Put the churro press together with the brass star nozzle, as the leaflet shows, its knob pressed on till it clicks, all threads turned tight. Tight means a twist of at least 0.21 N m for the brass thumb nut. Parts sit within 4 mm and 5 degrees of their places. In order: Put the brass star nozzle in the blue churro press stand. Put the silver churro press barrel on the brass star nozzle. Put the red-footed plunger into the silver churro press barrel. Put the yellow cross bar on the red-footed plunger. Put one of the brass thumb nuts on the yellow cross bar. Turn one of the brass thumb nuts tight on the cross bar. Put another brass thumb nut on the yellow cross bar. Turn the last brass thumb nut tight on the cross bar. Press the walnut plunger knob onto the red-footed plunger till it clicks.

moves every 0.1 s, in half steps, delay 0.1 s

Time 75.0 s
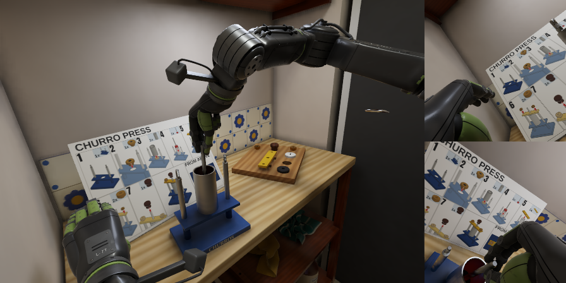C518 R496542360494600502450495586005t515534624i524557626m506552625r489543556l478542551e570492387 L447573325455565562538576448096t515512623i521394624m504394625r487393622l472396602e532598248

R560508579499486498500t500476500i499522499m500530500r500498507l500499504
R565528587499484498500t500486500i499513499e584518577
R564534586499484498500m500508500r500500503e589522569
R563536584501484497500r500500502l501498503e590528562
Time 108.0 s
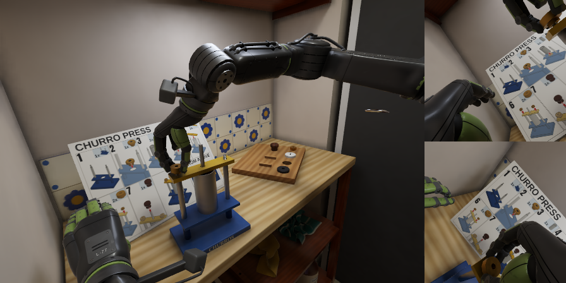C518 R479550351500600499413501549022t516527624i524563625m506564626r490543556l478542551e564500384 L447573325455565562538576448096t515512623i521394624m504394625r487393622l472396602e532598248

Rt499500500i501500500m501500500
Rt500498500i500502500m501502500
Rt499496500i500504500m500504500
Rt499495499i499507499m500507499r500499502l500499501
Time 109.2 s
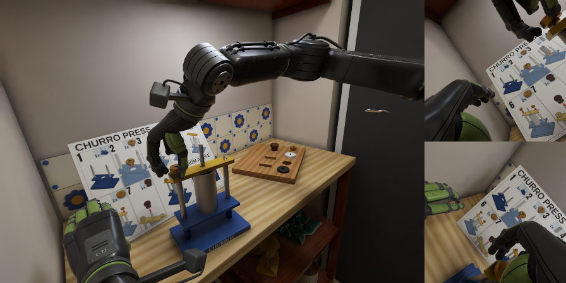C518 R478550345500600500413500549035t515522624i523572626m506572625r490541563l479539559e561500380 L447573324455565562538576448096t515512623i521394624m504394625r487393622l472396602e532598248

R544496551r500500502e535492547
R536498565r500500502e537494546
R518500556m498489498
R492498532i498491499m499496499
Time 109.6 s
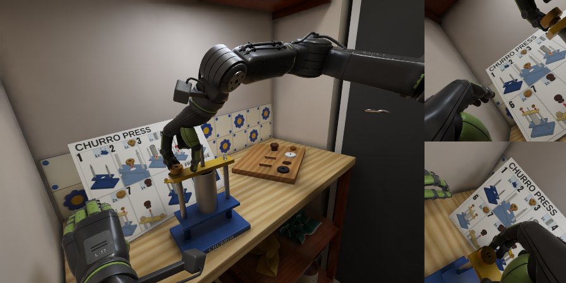C518 R484550354499600500413500549038t515522624i524576626m507572625r490541565l478539560e567499388 L447573325455565562538576448096t515512623i521394624m504394625r487393622l472396602e532598248

R470498508i500497500m500499500
R460498479m500501500e466526468
R460498454i500501500e458526454
R476498445t500501500m500501500
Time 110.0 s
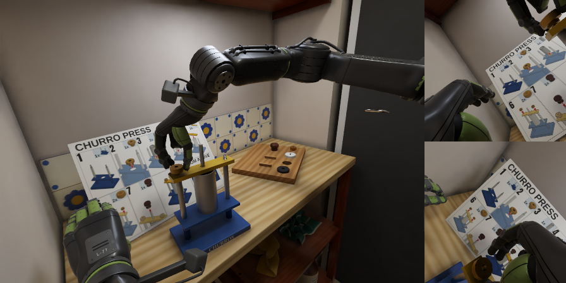C518 R478550354501600500413501549037t513519625i524571626m506571625r490541566l478539560e565502386 L447573325455565562538576448096t515512623i521394624m504394625r487393622l472396602e532598248

R497496449t505506500
R520496470
R536496491t501501500
R543496520
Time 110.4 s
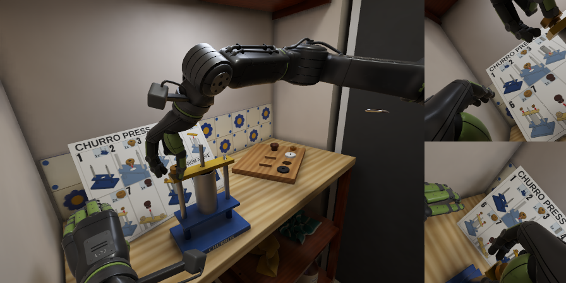C518 R478550345500600500413500549034t516523625i523571625m506571625r490541566l478539560e560503380 L447573324455565562538576448096t515512623i521394624m504394625r487393622l472396602e532598248

R542498547t499500500
R534500561m499492499
R517500555m499489498
R493500533i499491499m500496499
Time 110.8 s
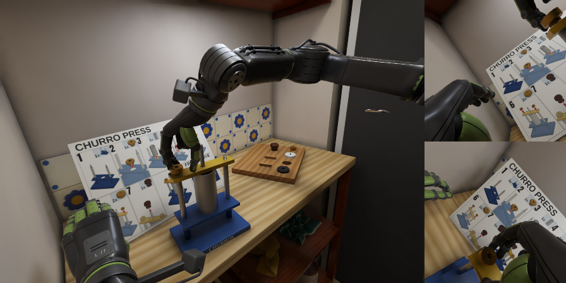C518 R484550354499600500413500549037t515522625i524576626m506572626r490541566l478539560e567503389 L447573325455565562538576448096t515512623i521394624m504394625r487393622l472396602e532598248

R472498511i500497500m500500499
R461498480m500502500e470498462
R460498454i500501500e462496448
R475498443e469498453
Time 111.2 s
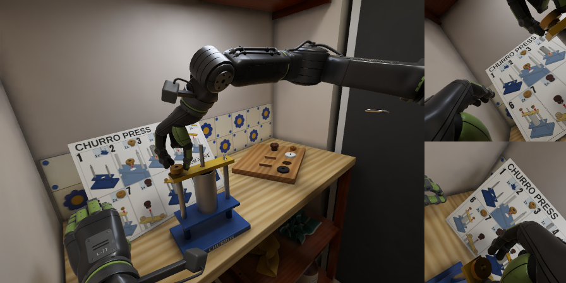C518 R478550354500600500413501549036t512520625i524571626m506571625r490541566l478539560e565503386 L447573325455565562538576448096t515512623i521394624m504394625r487393622l472396602e532598248

R497498449t506506500e480496468
R519498469
R536496491t501501500
R543496520
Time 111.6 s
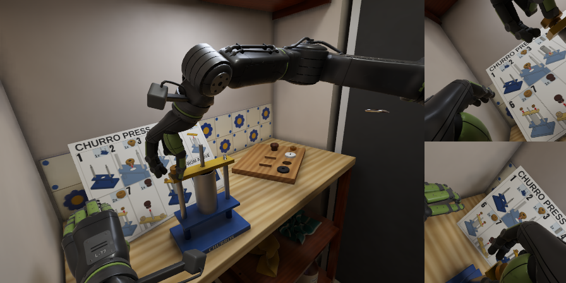C518 R477550345500600500413500549034t516523625i524571625m506571625r490541566l478539560e560502380 L447573324455565562538576448096t515512623i521394624m504394625r487393622l472396602e532598248

R545498548
R534500561m499493499
R517500555m499489498
R493498533i498491499m500496500
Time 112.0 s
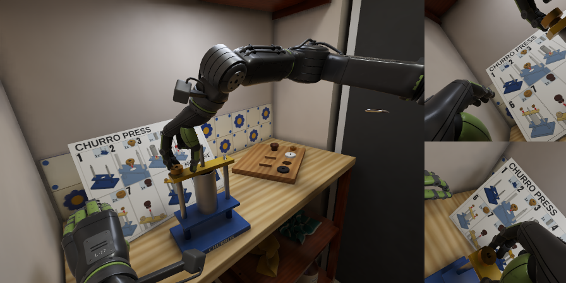C518 R484550354499600500413500549037t515523625i525576626m506572625r490541566l478539560e567502389 L447573325455565562538576448096t515512623i521394624m504394625r487393622l472396602e532598248

R471498509i499497500m500499500
R460498479m500501500
R459498452i500501500
R475498443m500501500e468494451
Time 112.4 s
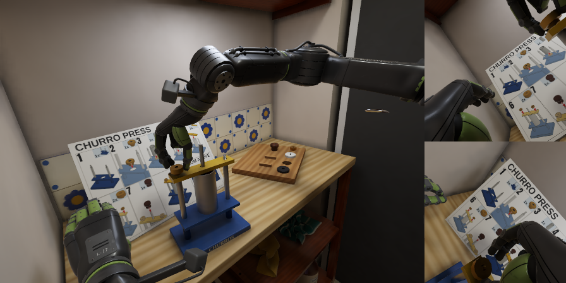C518 R478550354500600500413501549036t512519625i523571626m506570625r490541566l478539560e565504386 L447573325455565562538576448096t515512623i521394624m504394625r487393622l472396602e532597248

R497498449t505506499
R520498470
R536498491t500501500
R543496520
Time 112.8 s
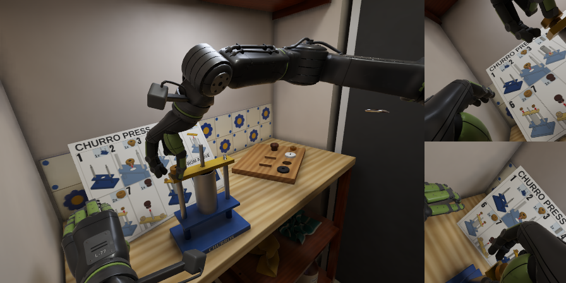C518 R478550345500600500413500549034t515523624i523571625m506571625r490541566l478539560e560503380 L447573324455565562538576448096t515512623i521394624m504394625r487393622l472396602e532597248

R545496548
R534500561
R517500555m498489498
R503498535i498491499m499496499
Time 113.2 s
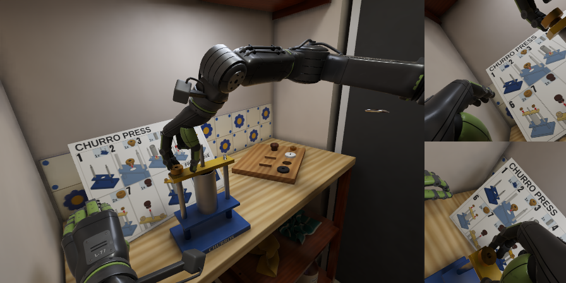C518 R484550354499600500413500549037t515523625i524576626m507572625r490541566l478539560e567503389 L447573325455565562538576448096t515512623i521394624m504394625r487393622l472396602e532597248

R496498514m500499500
Ri500499500m500501500
Ri500501500
R503498501m500501500
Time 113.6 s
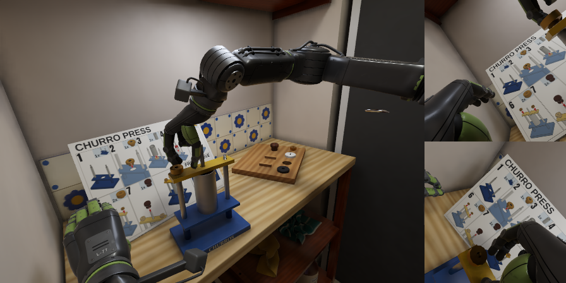C518 R483550357500600500413500549033t515523625i523570625m506571625r490541566l478539560e568503390 L447573325455565562538576448096t515512623i521394624m504394625r487393622l472396602e532597248

R495498498
R475498496
R462498478e468498459
R459498452
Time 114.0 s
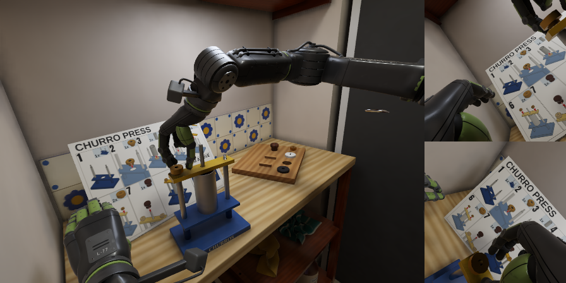C518 R479550356500600500413500549034t515523625i523571625m506571625r490541566l478539560e566504388 L448573325455565562538576448096t515512623i521394624m504394625r487393622l472396602e532597248

R473496439
R495496446t507508499
R517498470500502500500t503505499
R536496491t501501500
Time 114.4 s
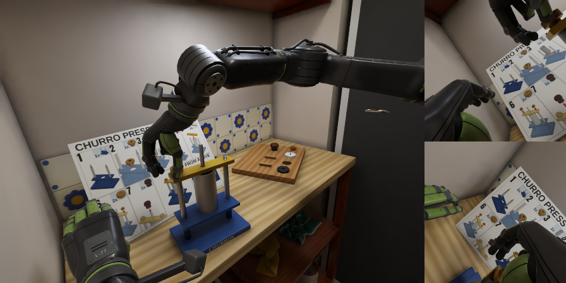C518 R475550345500600500413500549034t515523624i523571625m506571625r490541566l478539560e560503379 L447573324455565562538576448096t515512623i521394624m504394625r487393622l472396602e532597248

R545496519
R544496546e535492547
R532500562
R514500554i500498500m499490498
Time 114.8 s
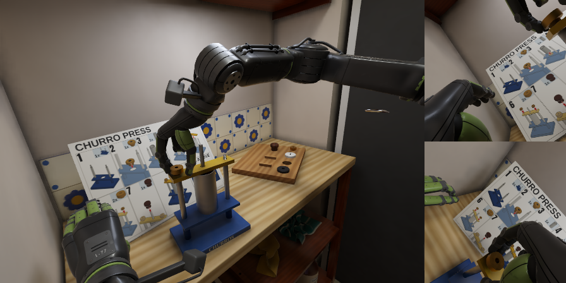C518 R482550350499600500413500549039t515523624i525576626m507577626r490541566l478539560e564502385 L447574325455565562538576448096t515512623i521394624m504394625r487393622l472396602e532598248

R493500533i499493499m500496499
R474498510i500497500m500499500
R461498480i500499500m500501501
R460498454i500501500
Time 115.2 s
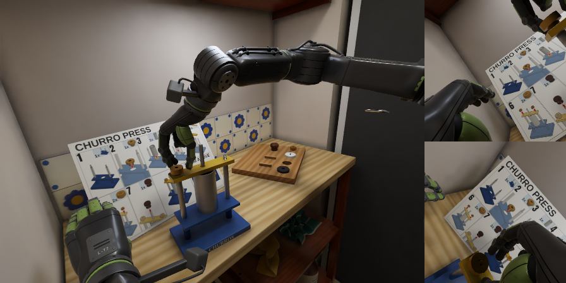C518 R479550356500600499413501550033t515523624i524570625m506570625r490541566l478539560e566503388 L448573325455565562538576448096t515512623i521394624m504394625r487393622l472396602e532598248

R474498441m500501500
R493498447501500502500
R517498470
R537496493e514486517
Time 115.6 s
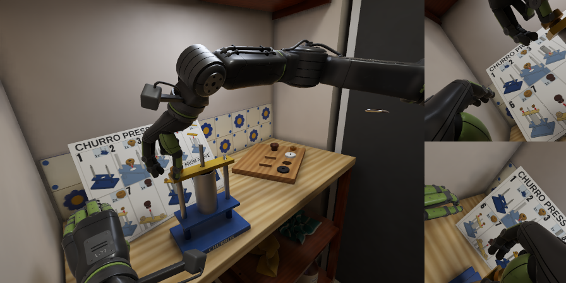C518 R475550345501600500413501550035t515522625i524571625m506571625r490541566l478539560e559504379 L447574324455565562538576448096t515512623i521394624m504394625r487393622l472396602e532598248

R546496520
R544496546
R533500559m499494499
R514500554m499490498
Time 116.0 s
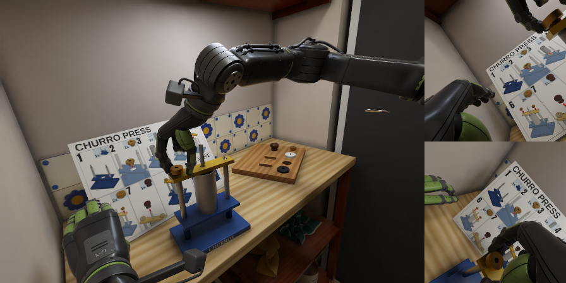C518 R482550351500600500413500549040t515522625i525577626m507577626r490541566l478539560e564502385 L447574325455565562538576448096t515512623i521394624m504394625r487393622l472396602e532598248

R493498533i498493499m500496499
R471498509m500499500
R461498480i500499500m500501500
R460498454
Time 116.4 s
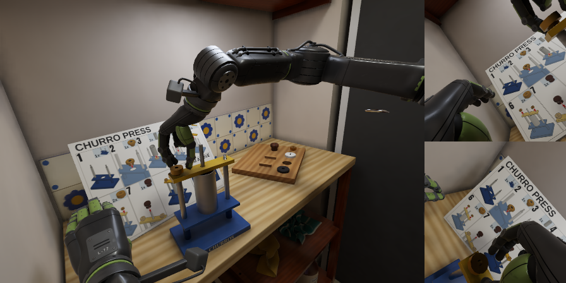C518 R479550356500600500413500550033t515523624i523571625m506570625r490541566l478539560e566503388 L448573325455565562538576448096t515512623i521394624m504394625r487393622l472396602e532597248

R474498441m500501500e467496450
R493498447e480492465
R517498470
R536498491
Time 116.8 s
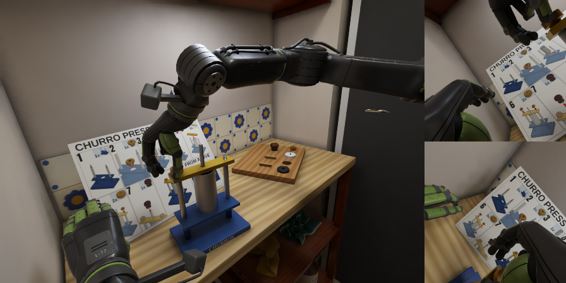C518 R475550345501600500413501550034t515522625i524571625m506571625r490541566l478539560e559503379 L447574324455565562538576448096t515512623i521394624m504394625r487393622l472396602e532597248

R545496519
R544496546
R534498561
R514500554m498490498
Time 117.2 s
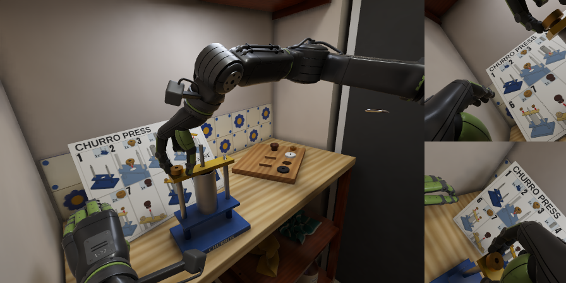C518 R482550350500600500413500549039t515522625i525576626m507577626r490541566l478539560e564502385 L447574325455565562538576448096t515512623i521394624m504394625r487393622l472396602e532598248

R493500533m500496499
R474498510i499497500m500499500
R461498480i500499500m500501500e472500463
R460498454i500501500e464496447
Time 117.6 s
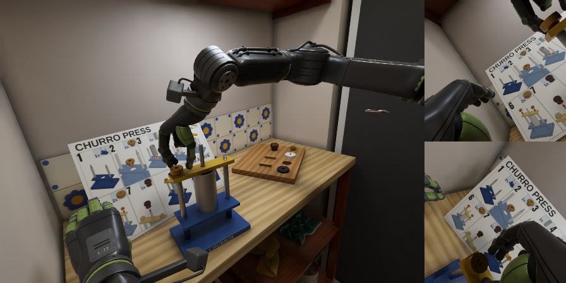C518 R479550356500600500413500550033t515523624i523571625m506570625r490541566l478539560e566504388 L448573325455565562538576448096t515512623i521394624m504394625r487393622l472396602e532598248

R473498444i500501500
R494496448
R517498470
R536496491
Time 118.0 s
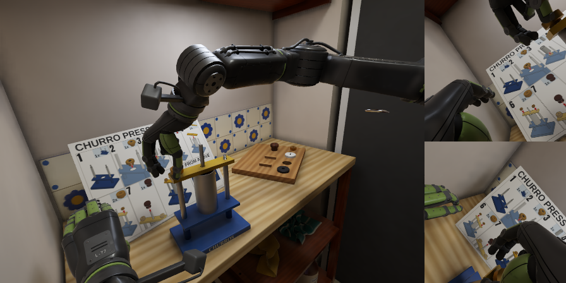C518 R475550345501600500413501550034t515522625i524571625m506571625r490541566l478539560e560503379 L447574324455565562538576448096t515512623i521394624m504394625r487393622l472396602e532598248

R545496519
R544496546
R533500559m499495499
R514500554m499490499
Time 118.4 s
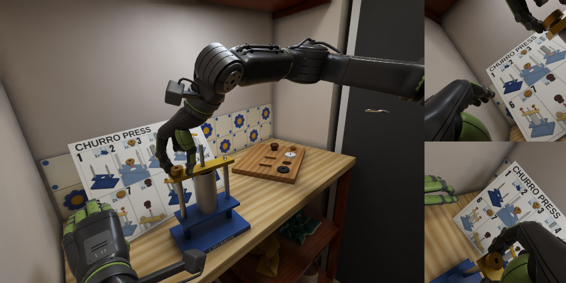C518 R482550351500600500413500549039t515522625i525577626m506576626r490541566l478539560e564502385 L447574325455565562538576448096t515512623i521394624m504394625r487393622l472396602e532598248

R502500536i499493499m500497500e508498510
hold
Ri500499500m500501500
hold
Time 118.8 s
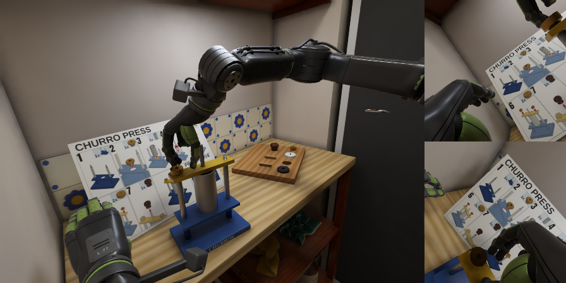C518 R483550357500600500413500550033t515523624i524571625m506570625r490541566l478539560e567502389 L448573325455565562538576448096t515512623i521394624m504394625r487393622l472396602e532597248

hold
R487496501
R471496493
R464498468
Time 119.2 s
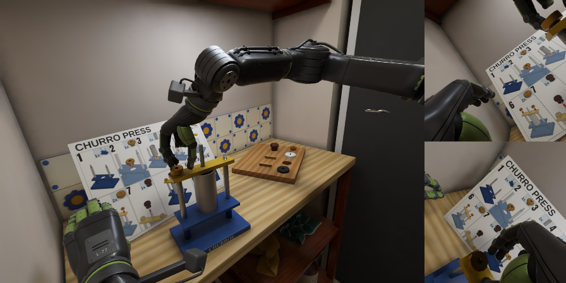C518 R480550357500600500413500550033t515523624i524571625m506571625r490541566l478539560e566502388 L448573325455565562538576448096t515512623i521394624m504394625r487393622l472396602e532597248

R466498443
R483496441
R505498456t506508499
R528498480t501502500
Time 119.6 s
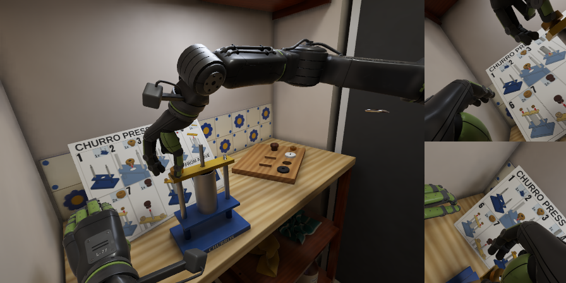C518 R475550346501600500413501550035t515522625i524571625m506571625r490541566l478539560e560503379 L447573324455565562538576448096t515512623i521394624m504394625r487393622l472396602e532597248

R541496504
R545496535e530492541
R540498555e535494547
R525500557m499491498e530498538
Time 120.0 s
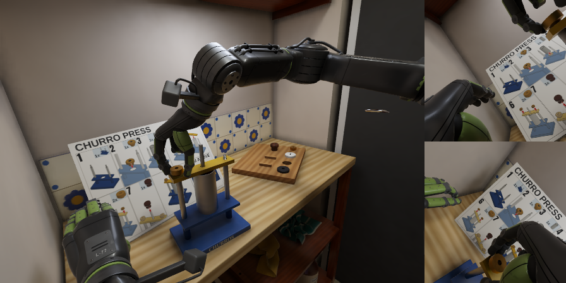C518 R481550349500600500413500549039t516522625i524573626m507579627r490541566l478539560e563502384 L447574325455565562538576448096t515512623i521394624m504394625r487393622l472396602e532597248

R505500545m500493498
R482498521i499494499m500498500
R467498498i500499500m500501501
R460498465m500501500
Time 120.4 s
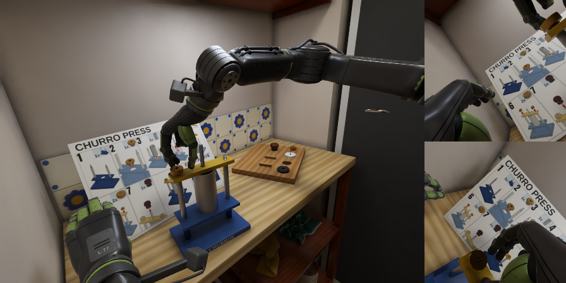C518 R481550357500600500413500550033t515522625i524570625m506570625r490541566l478539560e567502389 L448573325455565562538576448096t515512623i521394624m504394625r487393622l472396602e532598248

R464498444m500501500
R484496443
R506498458t505508499
R528498480t501502500
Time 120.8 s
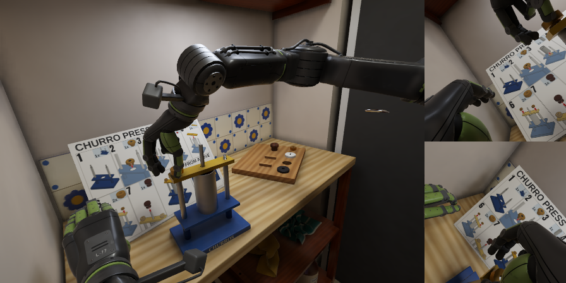C518 R475550346501600500413501550035t515521625i524571625m506571625r490541566l478539560e560503379 L447573324455565562538576448096t515512623i521394624m504394625r487393622l472396602e532597248

R541496504
R545496535e530490541
R540498555
R524500560m498491498
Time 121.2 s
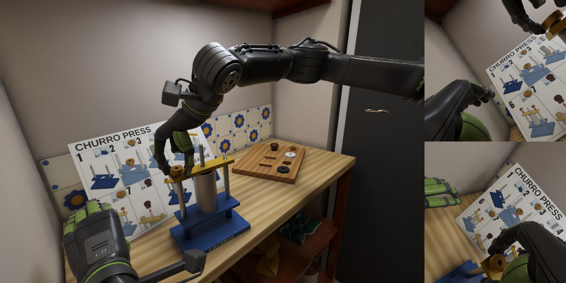C518 R481550349500600500413500549039t515523625i525572626m508579627r490541566l478539560e563502384 L447573325455565562538576448096t515512623i521394624m504394625r487393622l472396602e532598248

R506500547499500498500m499490497
R487500501500484500500i498494499m500498499
R476500465500468500500i499499500
R480500465500456500500m500502501
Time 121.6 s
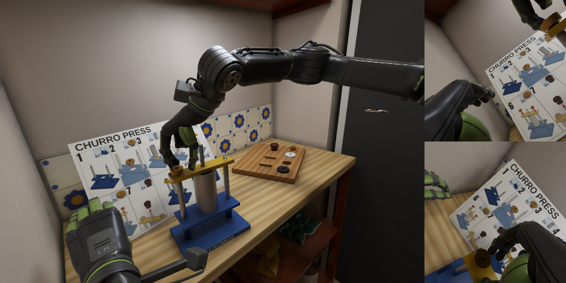C518 R481550354500600500409500542033t515522625i524571625m506570624r490541566l478539560e567503389 L448573325455565562538576448096t515512623i521394624m504394625r487393622l472396602e532598248

R494500485501452502500m500501501
R504498503501468502500
hold
hold
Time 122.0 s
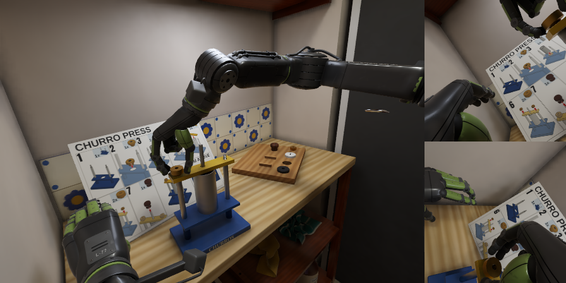C518 R479551351500600500401500517034t515523625i523571626m506571625r490541566l478539560e567507390 L447573325455565562538576448096t515512623i521394624m504394625r487393622l472396602e532597248

hold
hold
hold
Rt500506500i500494500m500495500
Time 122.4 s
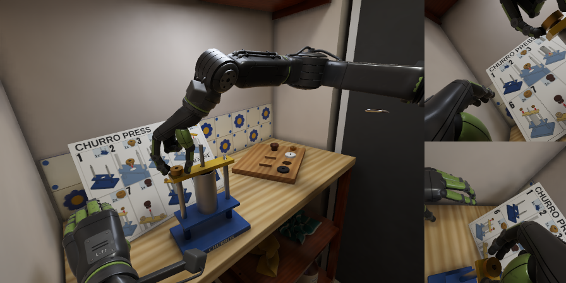C518 R479551351500600500401500517034t515523625i523571626m506571625r490541566l478539560e567507391 L447573325455565562538576448096t515512623i521394624m504394625r487393622l472396602e532597248

R505496502
Rt500506500i500494500m500495500
Rt499501500i500494500m500499500
Rt500514496i499493498m500493497r500500499l501500499
Rt502527490i498487495m499487494r500500497l501500497
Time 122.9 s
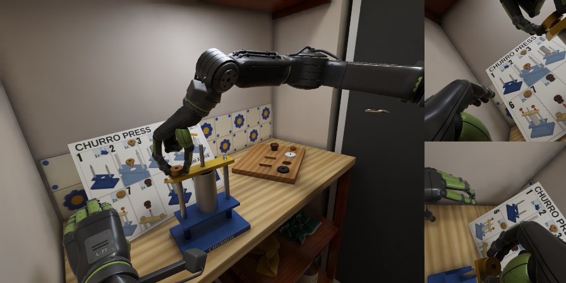C518 R479550351500600500401500517025t515527625i524565626m506568626r490541566l478539560e567507391 L447573325455565562538576448096t515512623i521394624m504394625r487393622l472396602e532597248

R504498500t503529489i498487495m499486494
Rt503526490m500487495r500500497l501500497
R503496501500502500500t503526490m500487495r500500497l501500497
R503496501500514500500e495490491
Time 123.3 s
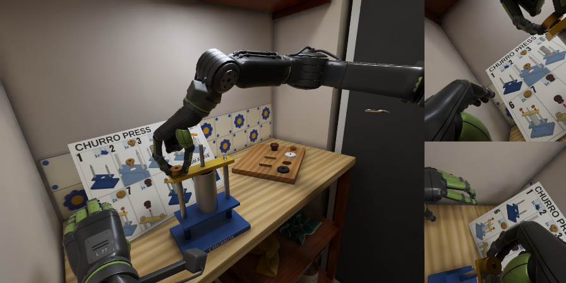C518 R479551351500600500401500517021t515529624i524565625m506567625r490541562l479539556e567507391 L447573325455565562538576448096t515512623i521394624m504394625r487393622l472396602e532597248

R503496501500528500500t503527489i498486495m499486494r500500497l500500498
R503496501500536500500t503528489l500500498
R503496501500538500500r500501497l500501498
R503496501500534500500t503529488i498486495m500485494
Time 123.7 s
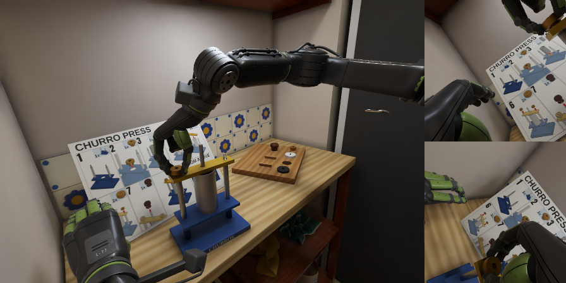C518 R479551351500600500407500537021t515529624i524564625m506567625r491540559l479539553e565505388 L447573325455565562538576448096t515512623i521394624m504394625r487393622l472396602e532597248

R504496503500530500500t503526490i498488496m500487495l500501499e487486477
R504496503500528500500i498488496r499501499l500501499
R505496502500526500500t503529488i498486495m500484493r499501499
R505496502500524500500t503532486i497485494m499483492l500501499
